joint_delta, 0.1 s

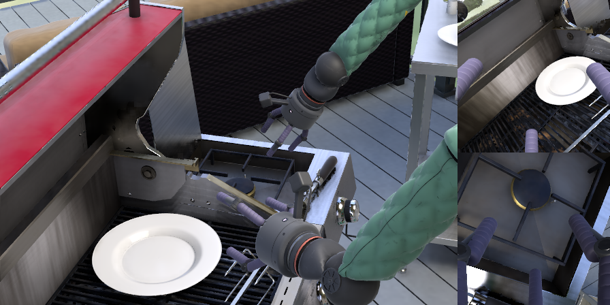R joints 12 30 15 97 102 -10 -3, 651 -285 242, 54 0 -84, 73 -50 47, 77. L joints 34 2 25 112 97 60 28, 552 279 452, 82 -56 -13, -56 -83 3, 102. Torso joints 320. Camera 238 1169 1145, 29 -80 -52, -95 -32 -5

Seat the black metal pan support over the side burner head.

R491467448573564491443525 L499500500500500499500500
